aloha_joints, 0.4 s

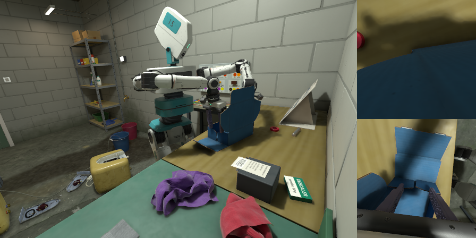R joints 96 11 -98 84 -79 77 -24, 463 30 86, -2 14 -99, -100 -9 1, 71. L joints 108 50 -121 100 101 -69 49, 470 264 44, 1 -6 -100, 8 -100 6, 11. Torso joints 334. Base. Camera 1090 -554 437, -83 46 -32, 50 86 -6
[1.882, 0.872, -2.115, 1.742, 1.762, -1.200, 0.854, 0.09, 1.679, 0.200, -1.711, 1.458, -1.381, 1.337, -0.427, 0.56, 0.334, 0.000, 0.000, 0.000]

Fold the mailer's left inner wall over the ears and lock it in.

[1.879, 0.817, -2.132, 1.732, 1.721, -1.227, 0.908, 0.00, 1.662, 0.195, -1.735, 1.456, -1.417, 1.311, -0.416, 0.55, 0.333, 0.000, 0.000, 0.000]
